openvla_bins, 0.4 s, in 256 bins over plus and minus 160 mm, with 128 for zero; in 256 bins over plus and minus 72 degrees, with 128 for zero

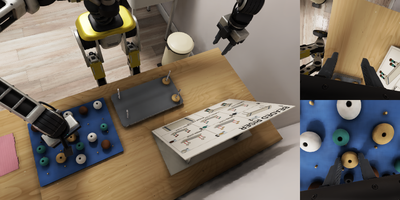R -312 146 696, -11 39 91, -71 61 -35, 37. L 300 -227 753, -11 40 91, 46 83 -31, 53. Base. Camera 740, 11 -40 -91

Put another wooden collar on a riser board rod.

129 122 116 128 128 127 74 128 128 128 128 128 128 122 128 128 128
